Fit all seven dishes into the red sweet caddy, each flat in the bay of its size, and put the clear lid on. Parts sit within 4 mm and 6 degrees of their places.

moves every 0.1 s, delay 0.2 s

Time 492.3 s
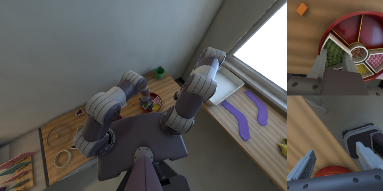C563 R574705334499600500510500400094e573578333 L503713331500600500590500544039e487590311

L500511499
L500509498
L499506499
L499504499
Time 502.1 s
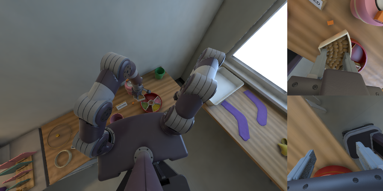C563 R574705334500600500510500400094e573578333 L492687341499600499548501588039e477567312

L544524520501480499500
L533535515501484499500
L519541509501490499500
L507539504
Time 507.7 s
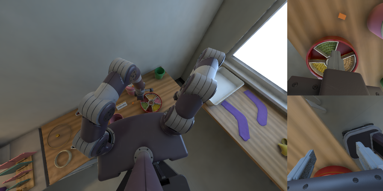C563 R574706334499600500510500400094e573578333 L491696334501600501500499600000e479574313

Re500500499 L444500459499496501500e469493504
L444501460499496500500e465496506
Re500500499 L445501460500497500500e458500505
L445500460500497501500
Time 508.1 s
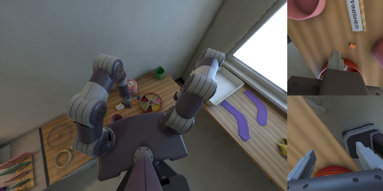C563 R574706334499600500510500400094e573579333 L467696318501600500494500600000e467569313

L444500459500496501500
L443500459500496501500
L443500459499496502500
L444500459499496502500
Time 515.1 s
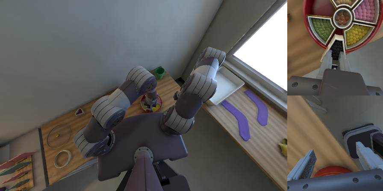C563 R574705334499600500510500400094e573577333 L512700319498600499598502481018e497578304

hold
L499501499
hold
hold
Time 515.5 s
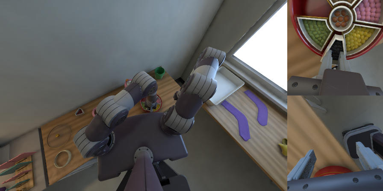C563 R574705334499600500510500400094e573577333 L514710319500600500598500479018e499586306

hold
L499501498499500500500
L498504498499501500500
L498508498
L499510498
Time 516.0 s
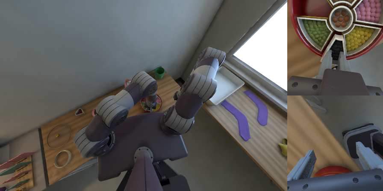C563 R574705334499600500510500400094e573577333 L513710319500600500598500479018e499586306

L499512499
L499512499
L499511499
L500508499
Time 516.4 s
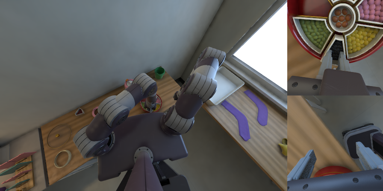C563 R574705334499600500510500400094e573577333 L513715319500600499598500479018e500590307

L499506499
L500504499
hold
L499500499
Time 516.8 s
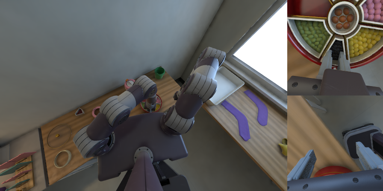C563 R574705334499600500510500400094e573577333 L513720319500600499598500479018e500594307

L499500499
hold
hold
L499499499500500500493
hold
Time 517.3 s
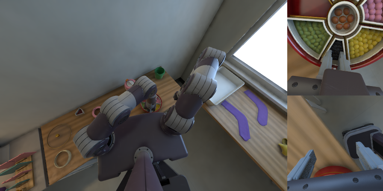C563 R574705334499600500510500400094e573577333 L513720319500600499598500479018e500595307

hold
hold
L500496499500500500489
L500489499500500499500
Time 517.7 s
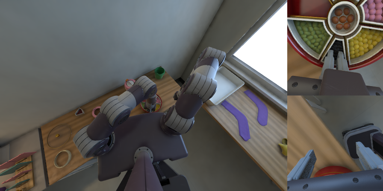C563 R574705334499600500510500400094e573577333 L513720319500600499598500479011e500595307

L495478500
L486468502501502500500
L472470504501504500500
L455483505500505500500
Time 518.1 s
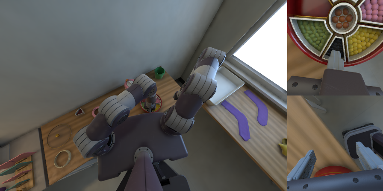C563 R574705334499600500510500400094e573577333 L512716319500600499598499479000e499590307

L442494506499506500500
L435499507500507501500
L432500506500508500500
L431501503500508500500
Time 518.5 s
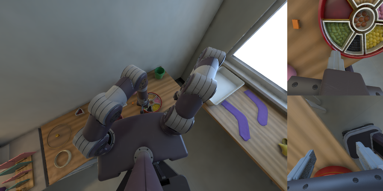C563 R574705334499600500510500400094e573577333 L495707322501600500596499472000e487581312

L431501501500507500500
L432500502500507500500
L431499502500507501500
L431500501500508501500
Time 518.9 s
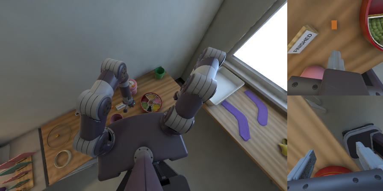C563 R574705334499600500510500400094e573577333 L467707324501600500592499461000e464580321

L432500501500508501500
L432499499500507501500
L432499499500507501500
L431499499500507501500
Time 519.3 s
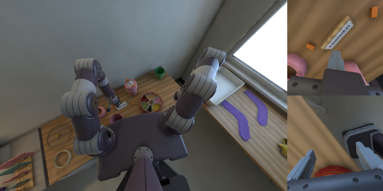C563 R574705334499600500510500400094e574578333 L439708325502600500587498451000e437580321

L430498498500508501500
L430498497500508501500
L429498496500507500500
L429498495500507500500
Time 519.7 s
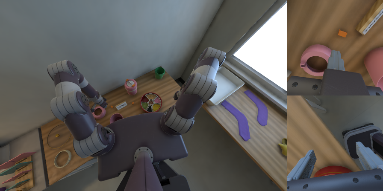C563 R575705334499600500510500400094e574578333 L411708323501600500581499442000e412581317

L431498494501508500500
L432499489500508501500
L435499488500507501500
L438499488500507501500
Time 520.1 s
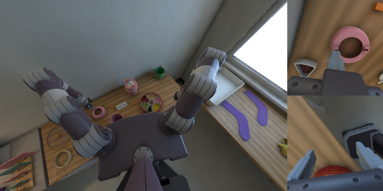C563 R575705333499600500510500400094e574578333 L381708322501600500574499433000e394583307

L451500490500506501500
L467500493500504501500
L482501496
L494504498500501501500
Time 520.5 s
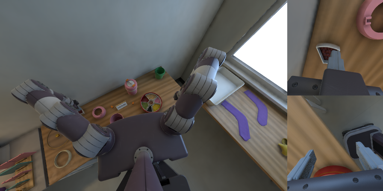C563 R575705334500600500510500400094e574578333 L356708318502600500567499426000e383589297

L499504499
L500502499500500501500
hold
hold
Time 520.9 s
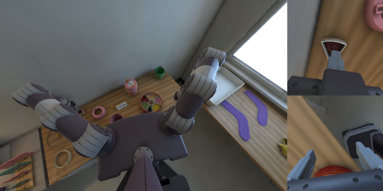C563 R575705334500600500510500400094e574578333 L351709317501600500565499424000e381592296

hold
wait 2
L502500500
hold
hold
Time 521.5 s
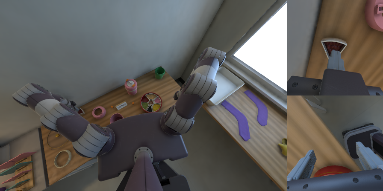C563 R575705334500600500510500400094e574578333 L351710317500600500566500425000e381592296

hold
L498505500500497500500
L496512501500495500500
L497519500
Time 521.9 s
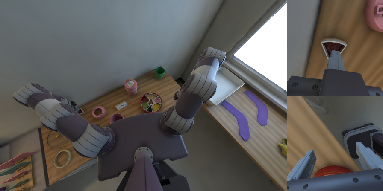C563 R575705334500600500510500400094e574578333 L351710317500600500566500425000e381592296

L499522500501499501500
L501520499
L501515499
L500509499500500500500
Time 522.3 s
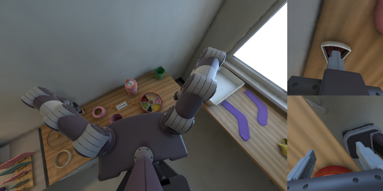C563 R575705334500600500510500400094e574578333 L350719317500600500569500428000e380600297

L500505499500500500532
L501502499
L501501500
hold
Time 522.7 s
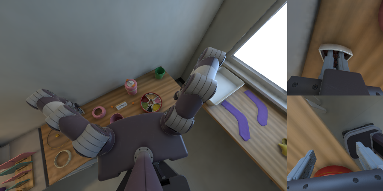C563 R575705334500600500510500400094e574578333 L350723317500600500569500428025e380605297

hold
L500493500
L501484499
L505469499501498501500
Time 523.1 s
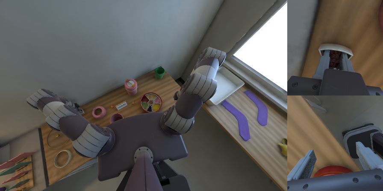C563 R575705334500600500510500400094e574578333 L350723317500600500569500428027e380605297

L513459499500495500500
L528464500500489500500
L544479501500484500500
L556491503500481499500
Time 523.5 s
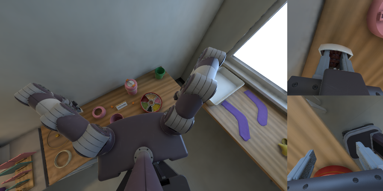C563 R575705334500600500510500400094e574578333 L353711317499600500572501430027e382593297

L562497504500479499500
L565500505500478499500
L566500506500478499500
L566500507500478499500
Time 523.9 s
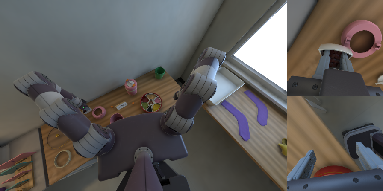C563 R575705334500600500510500400094e574578333 L378706319499600501589501455027e391582303

L565500507500478499500
L565499509499478499500
L564499512500478499500
L564499514501478499500
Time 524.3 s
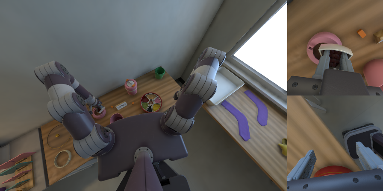C563 R575705334500600500510500400094e574578333 L406706321499600500599501487027e406579314

L564498514501478499500
L564498516501478498500
L563498518500478498500
L563498519500478499500
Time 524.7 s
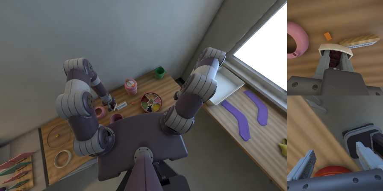C563 R574705333500600500510500400094e573577333 L433706326498600500598502519027e431579320

L561499519500479499500
L551499516500483498500
L540498513500487498500
L533497513501488499500
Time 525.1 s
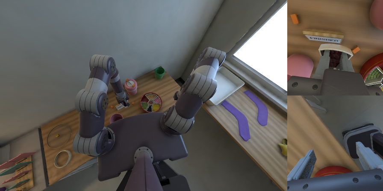C563 R574705333500600500510500400094e573577333 L459707332498600500587502549027e455579325

L534498513500488500500e524503497
L546499519500484500500e532507491
L558499523500479501500
L559496522500479500500
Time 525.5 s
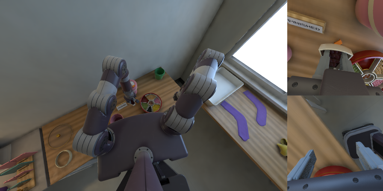C563 R574707333499600500510500400094e574579334 L474708337501600500577500564027e467581326

L551498518500481499500
L535501513500486499500
L521503508500491499500
L510506503501495499500
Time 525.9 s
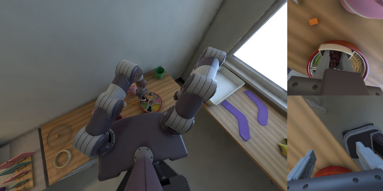C563 R574705333499600500510500400094e573577333 L497706347499600500555501583027e481584321

L503508501
L500506499
hold
hold
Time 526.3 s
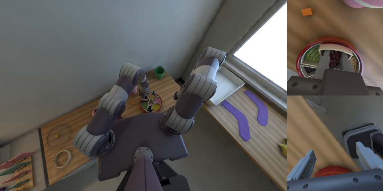C563 R574705333499600500510500400094e573577333 L501709348499600500550500587027e485589321

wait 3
L498498499
hold
hold
L500499498
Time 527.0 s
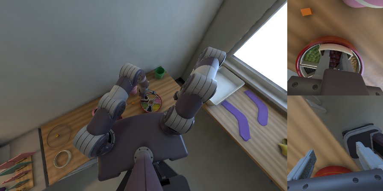C563 R574705333499600500510500400094e573577333 L500709348499600500550500587027e485589321

L501501497
L501504496500500499500
L501508497
L500512498
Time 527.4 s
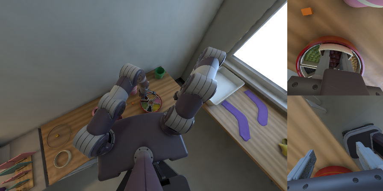C563 R574705333499600500510500400094e573577333 L501710348500600500550500587027e485589321

L499514499
L499514499
L499512498
L500509499500500500500
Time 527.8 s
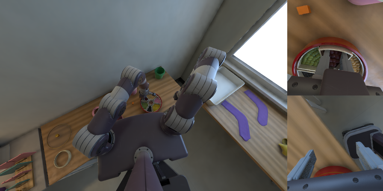C563 R574705333499600500510500400094e573577333 L501715347500600500550500587027e485594322

L500507499
L500504499
L499502499
L499501499
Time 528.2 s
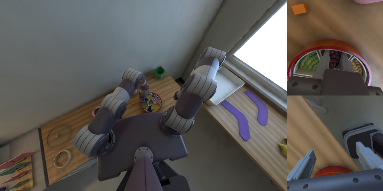C563 R574705333499600500510500400094e573577333 L501720347500600500550500587027e486598322

hold
hold
L499500499500500500490
L499500499500500500490
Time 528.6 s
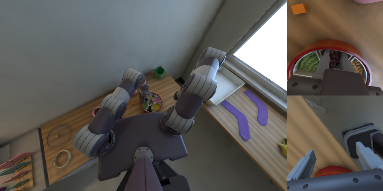C563 R574705334499600500510500400094e573577333 L501720347500600500550500587027e486599323

L499500499500500499496
hold
L499495499501500500487
L500488499
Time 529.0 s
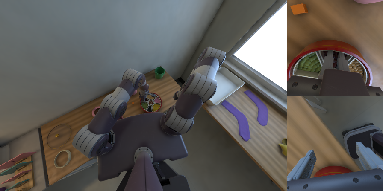C563 R574705333499600500510500400094e573577333 L501721347500600500550500587013e486599322

L496478497
L489467494
L475469489500500500540
L460482482499500500540
